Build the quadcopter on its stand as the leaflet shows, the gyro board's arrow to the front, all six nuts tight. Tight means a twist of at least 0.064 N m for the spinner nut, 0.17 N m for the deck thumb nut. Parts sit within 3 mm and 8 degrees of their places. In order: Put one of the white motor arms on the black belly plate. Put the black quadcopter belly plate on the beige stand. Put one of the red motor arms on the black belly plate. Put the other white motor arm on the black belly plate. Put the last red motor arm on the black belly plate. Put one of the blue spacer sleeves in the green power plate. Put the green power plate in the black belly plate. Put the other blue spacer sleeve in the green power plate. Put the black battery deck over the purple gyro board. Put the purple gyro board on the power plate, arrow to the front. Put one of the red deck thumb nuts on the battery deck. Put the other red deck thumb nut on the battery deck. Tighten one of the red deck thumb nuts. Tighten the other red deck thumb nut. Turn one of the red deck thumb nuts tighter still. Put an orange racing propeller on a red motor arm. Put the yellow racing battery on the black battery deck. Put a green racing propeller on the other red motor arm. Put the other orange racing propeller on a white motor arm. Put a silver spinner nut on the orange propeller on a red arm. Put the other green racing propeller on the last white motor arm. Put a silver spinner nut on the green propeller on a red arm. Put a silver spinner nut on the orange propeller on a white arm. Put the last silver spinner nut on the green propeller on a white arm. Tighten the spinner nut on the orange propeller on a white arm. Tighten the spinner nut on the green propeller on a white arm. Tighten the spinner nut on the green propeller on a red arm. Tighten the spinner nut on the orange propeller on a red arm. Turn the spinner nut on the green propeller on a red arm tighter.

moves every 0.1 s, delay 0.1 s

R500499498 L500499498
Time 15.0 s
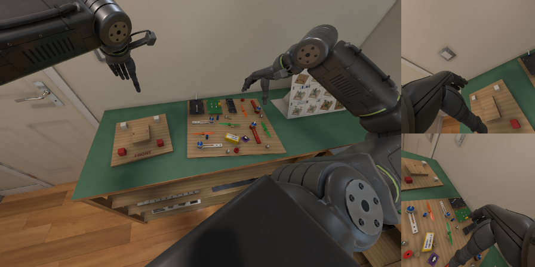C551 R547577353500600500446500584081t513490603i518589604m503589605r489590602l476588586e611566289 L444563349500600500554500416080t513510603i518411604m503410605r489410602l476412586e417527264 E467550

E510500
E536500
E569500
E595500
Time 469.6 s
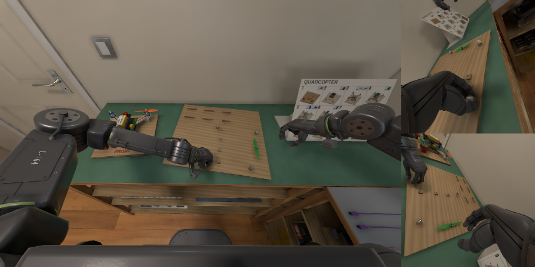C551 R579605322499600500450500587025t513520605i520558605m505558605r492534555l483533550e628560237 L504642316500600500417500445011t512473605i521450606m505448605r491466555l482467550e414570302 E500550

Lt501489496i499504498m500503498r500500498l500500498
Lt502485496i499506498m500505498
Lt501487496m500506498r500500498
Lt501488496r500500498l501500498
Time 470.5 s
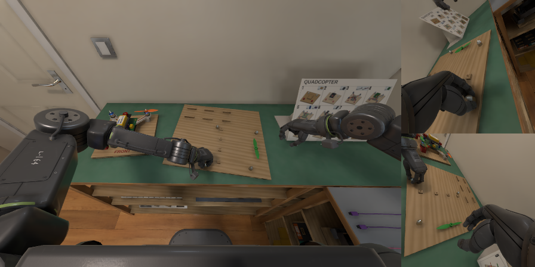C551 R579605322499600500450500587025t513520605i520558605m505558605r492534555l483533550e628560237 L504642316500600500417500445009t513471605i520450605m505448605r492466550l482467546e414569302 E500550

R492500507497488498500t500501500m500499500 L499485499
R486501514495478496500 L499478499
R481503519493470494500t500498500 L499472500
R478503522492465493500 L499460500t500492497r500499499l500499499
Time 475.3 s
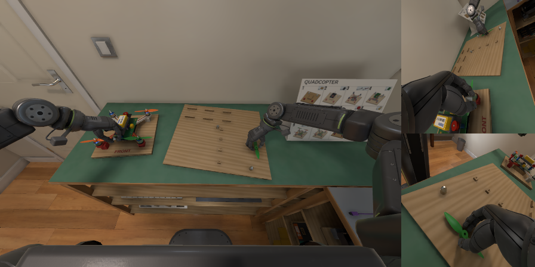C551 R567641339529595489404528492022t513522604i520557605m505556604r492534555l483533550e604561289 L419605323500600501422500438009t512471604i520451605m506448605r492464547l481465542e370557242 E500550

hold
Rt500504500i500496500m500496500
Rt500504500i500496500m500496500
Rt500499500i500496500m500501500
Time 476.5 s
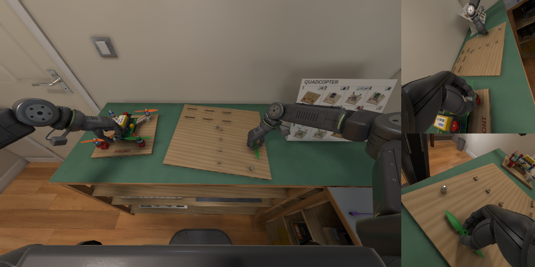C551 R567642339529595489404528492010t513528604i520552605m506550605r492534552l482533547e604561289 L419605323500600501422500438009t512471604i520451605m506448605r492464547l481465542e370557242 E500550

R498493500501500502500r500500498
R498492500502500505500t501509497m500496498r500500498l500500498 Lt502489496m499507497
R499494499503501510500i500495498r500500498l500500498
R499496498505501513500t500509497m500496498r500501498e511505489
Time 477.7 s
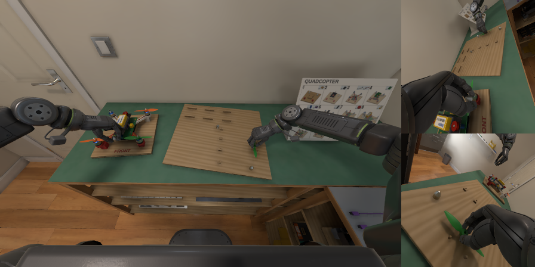C551 R564638339496600500400496495009t513529604i520551605m505550605r491535548l482535543e612565280 L419604323500600501422500438009t513471604i520450605m505448605r492464547l481465542e370557242 E500550

hold
hold
R500490499
R500479499 Lt499492498m500504498l501500501
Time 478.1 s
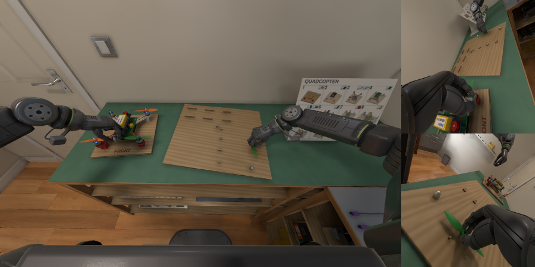C551 R564637339495600501400495495009t513529604i520551605m505550605r491535548l482535543e612565279 L419604323500600501422500438009t513471604i520450605m505448605r492464547l481465542e370557242 E500550

R500463499e505483495
R500451499e506477494
R500443499
R500442499
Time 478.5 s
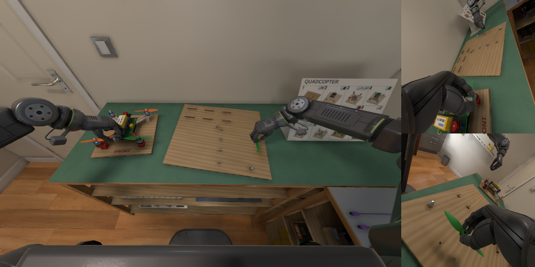C551 R564622339495600501400495496009t513529604i520551605m505550605r491535548l482535543e614558277 L419604323500600501422500438009t512471605i520450605m505448605r492464547l482465543e370557242 E500550

R500451498
R501464499
R500480499
R500491499
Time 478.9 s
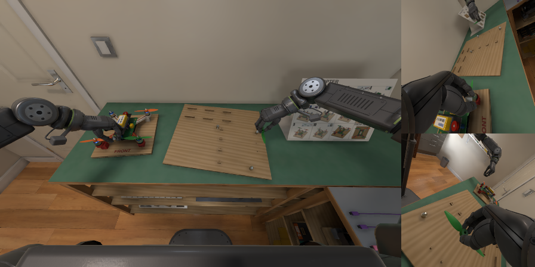C551 R564608339495600501400495495009t513529604i520551605m505550605r491535548l482535543e615554275 L419604323500600501422500438009t512471605i520450605m505448605r492464547l482465543e370557242 E500550

hold
hold
Rt502510497i499494498r500501499
hold
B502505508
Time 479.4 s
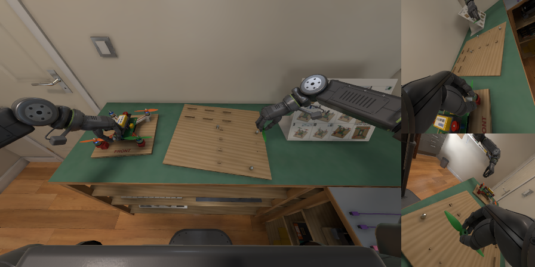C551 R564608339495600501400495495009t513528604i520551605m505550605r491536547l482535543e615554275 L419604323500600501422500438009t512471605i520450605m505448605r492464547l482465543e370557242 E500550

B507513521
B511522535
B514531548
B517538559
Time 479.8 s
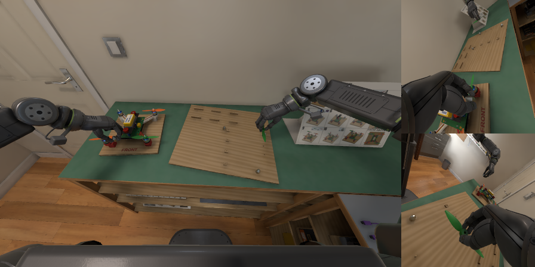C550 R563608340495600501400495495009t513528604i520551605m505550605r491536547l482535543e610554279 L419604324499600501422500438009t512471605i520450605m505448605r492464547l482465543e366557241 E500550

B519543567
B520546571
B521547572
B520545571
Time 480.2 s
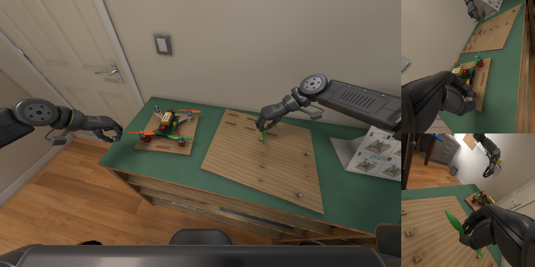C551 R564608339495600500400495495009t513528604i520551605m505550605r491536547l482535543e611554279 L419604323500600501422500437009t512471605i520450605m505448605r492464547l482465543e367557239 E500550

B518542566
B516536557
B514529546
B510521534
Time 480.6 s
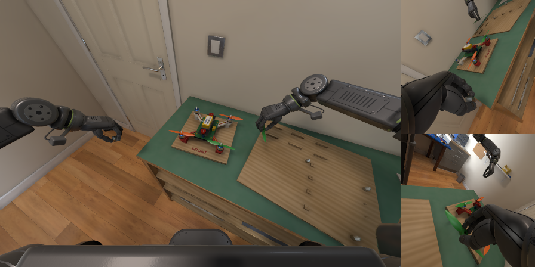C551 R564608339496600500400496495009t513528604i520551605m505550605r491536547l482535543e615554276 L420604323500600501422501438009t512471605i520450605m505448605r492464547l482465543e369557240 E500550

B506512519
hold
hold
hold
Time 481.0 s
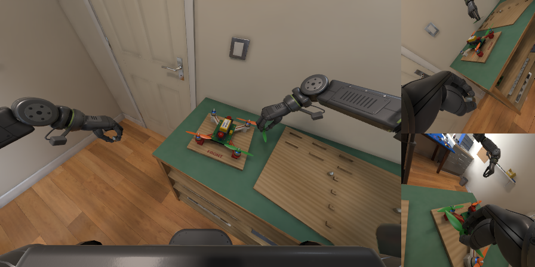C551 R564608339495600501400495495009t513528604i520551605m505550605r491536547l482535543e617554274 L420604323500600501422500438009t512471605i520450605m505448605r492464547l482465543e371557242 E500550

hold
hold
hold
hold
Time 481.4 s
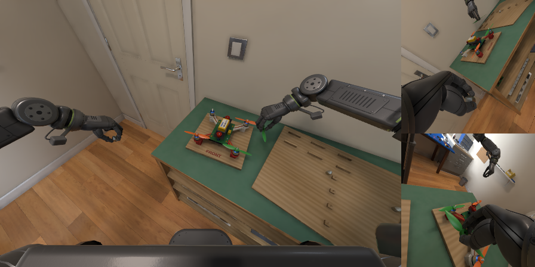C551 R564608339495600501400495495009t513528604i520551605m505550605r491536547l482535543e616554275 L419604323500600501422500438009t512471605i520450605m505448605r492464547l482465543e370557242 E500550

hold
R495499504500506500500t500510497
R488499511500514500500
R478500521500524500500
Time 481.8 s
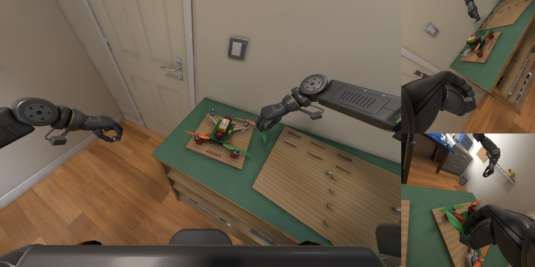C551 R562608340495600501400495499009t513528604i520551605m505550605r491536547l482535543e615554276 L419604323500600501422500438009t512471605i520450605m505448605r492464547l482465543e370557242 E500550

R471500529500532500500
R466499534500538500500e486488517
R464498536501541499500e481481521
R463498536501542499500e475473524
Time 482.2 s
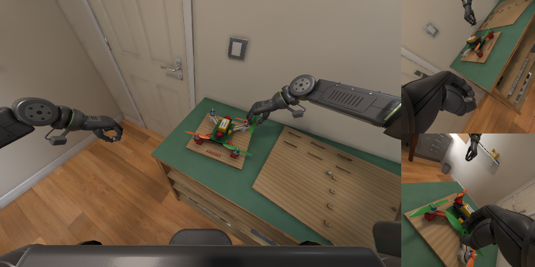C551 R553608351497600501407497537009t513528604i520551605m505550605r491536547l482535543e611550281 L419604323500600501422500438009t512471605i520450605m505448605r492464547l482465543e370557242 E500550

R463498536502542500500
R463498537502542500500e460472531
R463498537502542500500e456481532
R462498537501542500500e449487534
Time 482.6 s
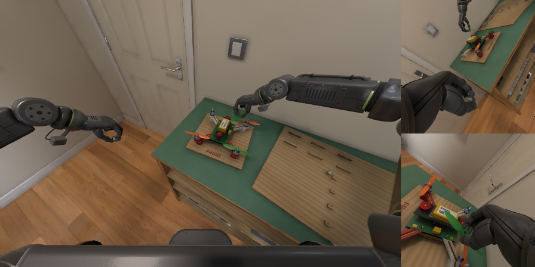C551 R540608364499600502436498577009t513528604i520551605m505550605r491536547l482535543e598541291 L419604323500600501422500438009t512471605i520450605m505448605r492464547l482465543e370557242 E500550

R462498538502542500500
R462499538502542499500
R463500538502542499500
R464505537502542499500
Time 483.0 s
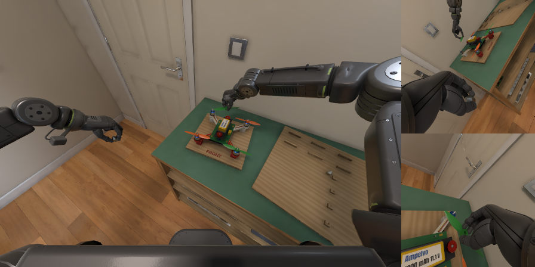C551 R527608377501600501481499598009t513528604i520551605m505550605r491536547l482535543e578540302 L419604323500600501422500438009t512471605i520450605m505448605r492464547l482465543e370557242 E500550

R466512534502539499500e425528523
R474518524502529499500e442536516
R485522513501518499500e464535508
R495518505
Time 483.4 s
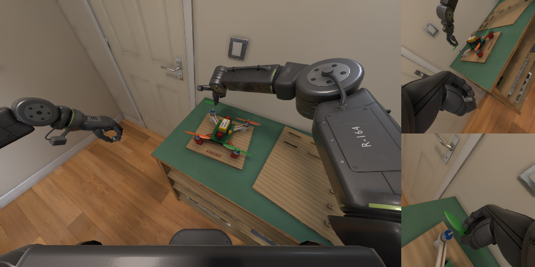C551 R517612388503600501522498598009t513528604i520551605m505550605r491536547l482535543e558549308 L420604323500600501422500437009t512471605i520450605m505448605r492464547l482465543e371557242 E500550

R500512501
R502506499501501500500
R501503498
R501502499
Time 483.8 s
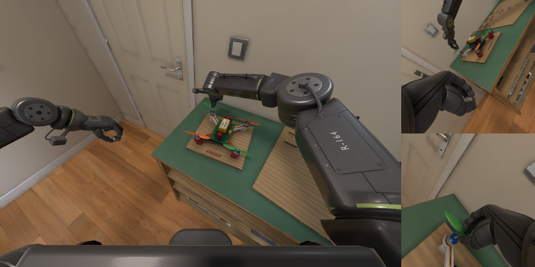C551 R516617389503600502527498596009t513528604i520551605m505550605r491536547l482535543e556553309 L420604323500600501422500438009t512471605i520450605m505448605r492464547l482465543e370557242 E500550

R501502499
R501502499
R501502498
hold
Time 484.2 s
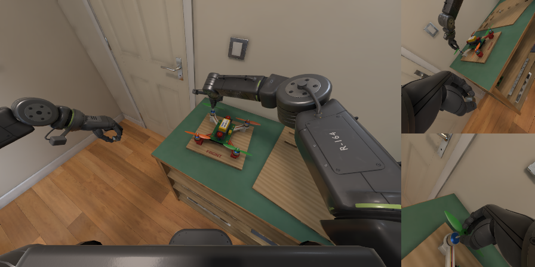C551 R516618389503600502527497596009t513528604i520551605m505550605r491536547l482535543e556553309 L420604323500600501422500438009t512471605i520450605m505448605r492464547l482465543e370557242 E500550

R501501498
hold
hold
hold
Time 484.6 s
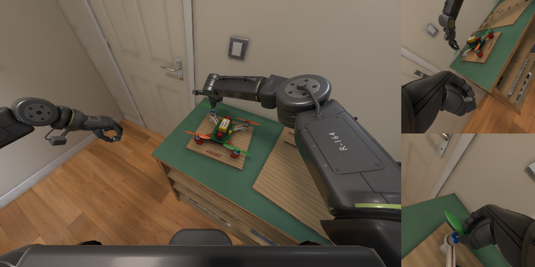C551 R516618389503600502527497596009t513528604i520551605m505550605r491536547l482535543e556553309 L420604323500600501422500438009t512471605i520450605m505448605r492464547l482465543e370557242 E500550

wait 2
R502500499500501500500
R503500499500503500500t501510497i498493498m500496499
hold
R502501499
R501502499
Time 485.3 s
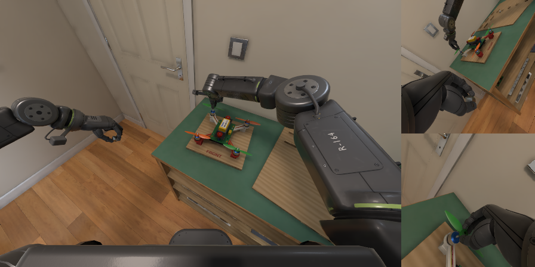C551 R516619389503600502529498596010t513528604i520551605m506550605r491536547l482535543e555554309 L420604323500600501422500438009t512471605i520450605m505448605r492464547l482465543e370557242 E500550

R501504499
R501505498
R501505498
R501506498
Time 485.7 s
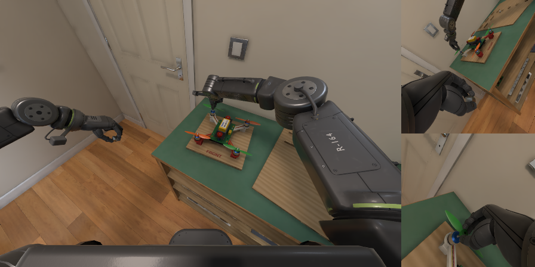C551 R516620389503600502529498596010t513528604i519551605m506550605r491536547l482535543e555555309 L420604323500600501422500438009t512471605i520450605m505448605r492464547l482465543e370557242 E500550

R501506499
R501506499
R501506499
R501506498
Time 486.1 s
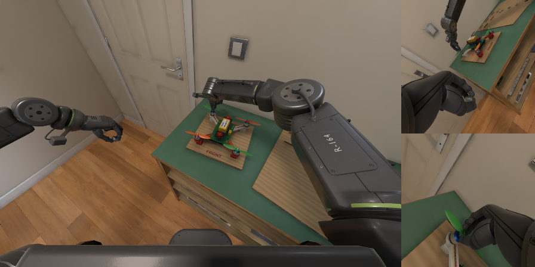C551 R516622389503600502529498596010t513528604i519551605m506550605r491536547l482535543e555556309 L420604323500600501422500438009t512471605i520450605m505448605r492464547l482465543e370557242 E500550

R501506498
R501504499
R502502499
hold
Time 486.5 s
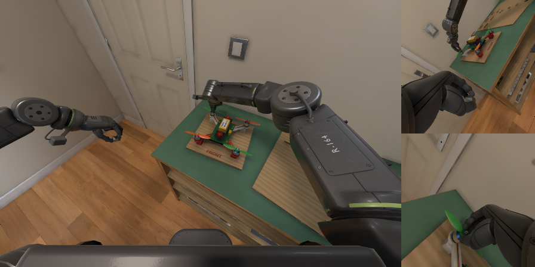C551 R516625389503600502529498596010t513528604i519551605m506550605r491536547l482535543e554558309 L420604323500600501422500438009t512471605i520450605m505448605r492464547l482465543e370557242 E500550

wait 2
R501500499t501508497i499495498
Rt500503499i500498499m500499499
Rt500499500i500501500m500501500
Rt500499500i500502500m500502500
Rt500499500i500502500m500502500
Rt500498500i500503500m500503500
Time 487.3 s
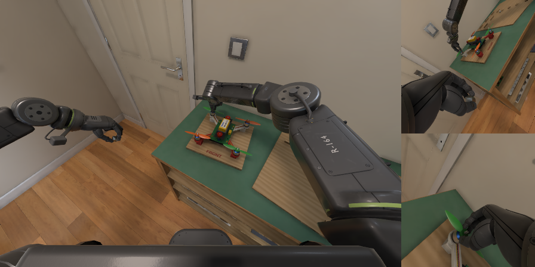C551 R516625389503600502529498596013t513526605i519553605m506551605r491536547l482535543e554558309 L420604323500600501422500438009t512471605i520450605m505448605r492464547l482465543e370557242 E500550

Rt500494500i500505500m500506500r500499501l500500501
Rm500506500r500498503l500498502
Rt500496500r500499505l500499504
Rl500499503
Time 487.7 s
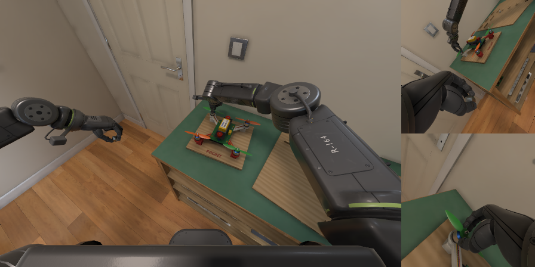C551 R516625389503600502529498596024t512521605i519558605m506558605r492534551l482533546e554558309 L420604323500600501422500438009t512471605i520450605m505448605r492464547l482465543e370557242 E500550

R501497498r500500502 L503499499
R501489498r500500502l500500501 L510500501
R502478498l500500501 L519500504
R507465493500498501500r500500502 L533501509
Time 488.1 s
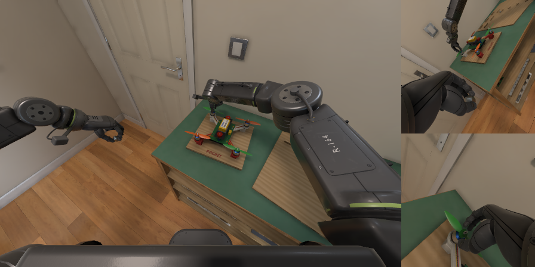C551 R516622389503600502529497596025t512520605i519558605m506558605r492534553l482533547e555556309 L422604324500600501422500438009t512471605i520450605m505448605r492464547l482465543e371557244 E500550

R514457485500495501500r500500502l501500501e529467495 L546501513
R528460473500491501500l501500501 L555501515
R539470462499487500500l500500501 L560501516t501491497m500505498
R546483453499484500500r500500501l500500501 L562502516t501489497i499504499m500506498e522481552
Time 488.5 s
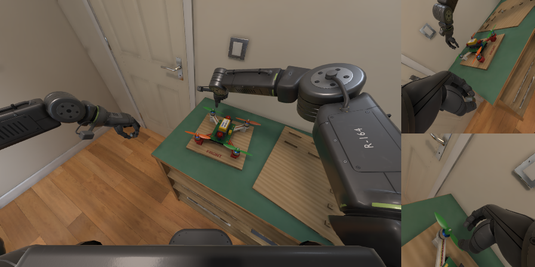C551 R524609381502600503520497598025t512520605i519558605m506558605r492534555l482533548e571544305 L439605329499600500422500438009t512471605i520450605m505448605r492464547l482465543e375552258 E500550

R549491449498483500500l500500501 L562502516
R549496447498482501500 L561502517
R549497447498482501500e565494457 L561502517i499505498m500507497l500500499
R549497448498482501500 L561502517
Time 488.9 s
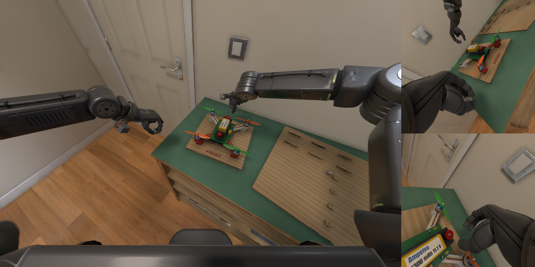C551 R540606364502600503500497600025t512520605i519558605m506558605r492534555l482533549e596540293 L460606335499600500422499438009t512471605i520450605m505448605r492464547l482465543e384546276 E500550

R549497448498482501500 L561502516
R548497448498482501500 L561503516
R549497448498482500500e551522436 L560504517500500499500e547496540
R549497448498482500500 L556510516
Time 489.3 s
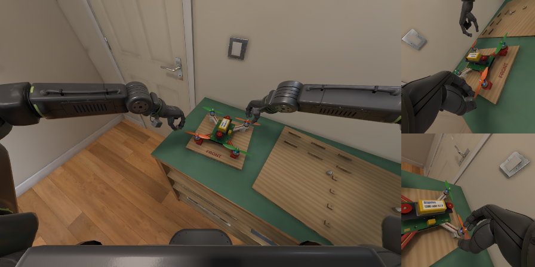C551 R559605345501600502476498597025t512520605i519558605m506558605r492534555l482533549e615543272 L483608342500600499422499438009t512471605i520451605m505448605r492464547l482465542e399544292 E500550

R549498449498483500500 L549516514
R547498449498483500500 L535521509
R543497452499483500500 L519521505
R535497460499486500500 L507516502
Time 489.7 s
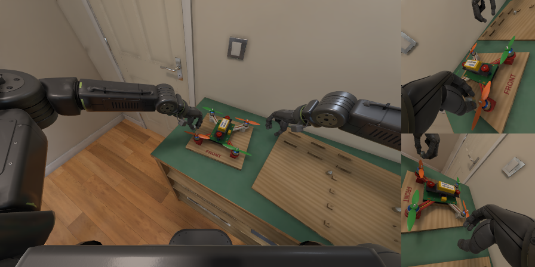C551 R573604330500600501459499591025t512520605i519558605m506558605r492534555l482533549e626554247 L494614345500600499422499438009t512471605i520451605m505448605r492464547l482465542e411547300 E500550

R525498470499489501500 L501509500
R514499482 L499505500501500500500
R506500492499497500500 L498504500
L499503500
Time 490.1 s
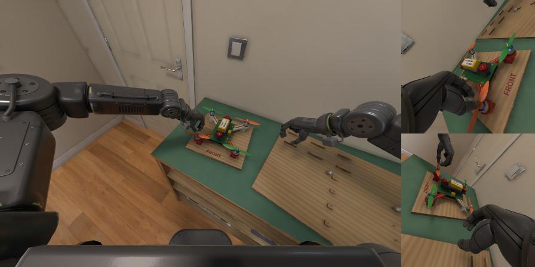C551 R580604323499600501450499587025t512520605i519558605m506558605r492534555l482533549e628560237 L495617346500600500422500438009t512471605i520451605m505448605r492464547l482465542e412549301 E500550

L499503499
Li500503499
R499499498 L499502498
hold
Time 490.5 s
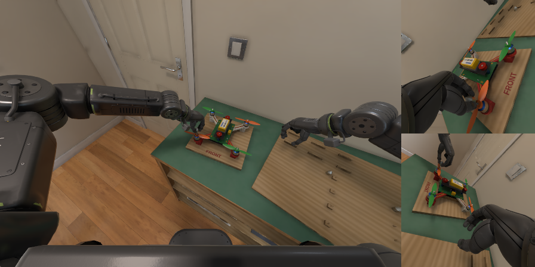C551 R580604322500600500450500587025t512520605i519558605m506558605r492534555l482533549e628560237 L495618346500600500422500438009t512471605i520451605m505448605r492464547l482465542e412549301 E500550

L499501499
hold
L499500499
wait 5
R498499499 L498499499
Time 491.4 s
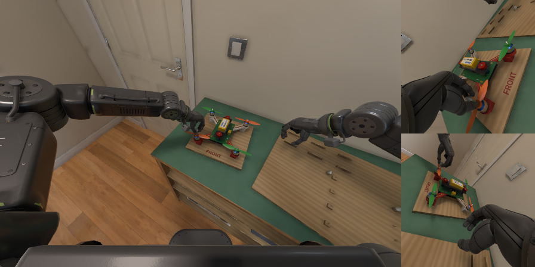C551 R580604322500600500450500587025t512520605i519558605m506558605r492534555l482533549e628560237 L495618346500600500422500438009t512471605i520451605m505448605r492464547l482465542e412550301 E500550

L497499499
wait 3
L499500498
L499501498
L499502498
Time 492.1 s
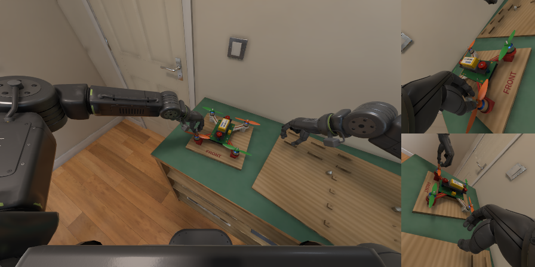C551 R580604322500600500450500587025t512520605i519558605m506558605r492534555l482533549e628560237 L494618346500600500422500438009t512471605i520451605m505448605r492464547l482465542e412550301 E500550

L499504498
L499505498
L499505499
L499505499
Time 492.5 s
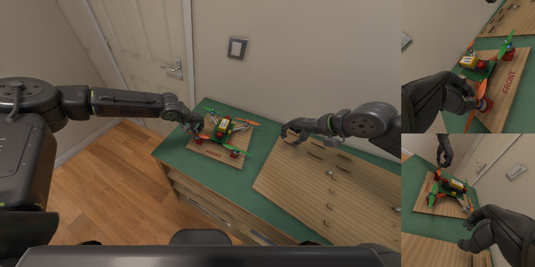C551 R580604322500600500450500587025t512520605i519558605m506558605r492534555l482533549e628560237 L494620346500600500422500438009t512471605i520451605m505448605r492464547l482465542e412551301 E500550

L499505499e502501501
L499505499t502489496e502501501
L499504499e502500501
hold
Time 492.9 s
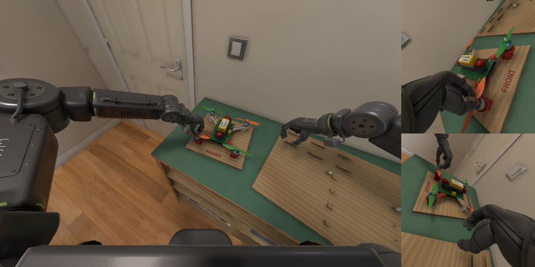C551 R580604322500600500450500587025t512520605i519558605m506558605r492534555l482533549e628560237 L494621346500600500422500438009t513471605i521450605m505448605r492464547l482465542e412551301 E500550

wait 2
Lt500493498i499503499m499505498
Lt500498500i500501500m500502500
Lt500501500i500499500m500499500
Lt500501500i500499500
Lt500502500i500498500m500498500
Lt500502500i500497500m500498500
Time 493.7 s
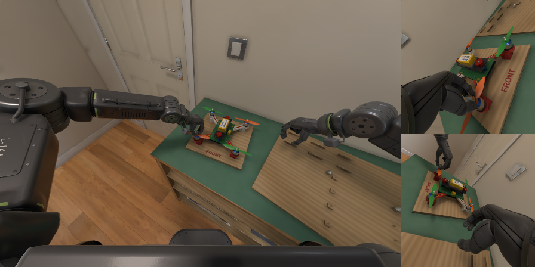C551 R580604322500600500450500587025t512520605i519558605m506558605r492534555l482533549e628560237 L494622346500600500422500438013t513473605i521448605m505446605r492464547l482465542e412551301 E500550

Lt500506500i500494500m500494500r500501501l500501501
Lt500506500r500500503l501502502
Lm500498500r500501504l500501503
Li499498500l500501503
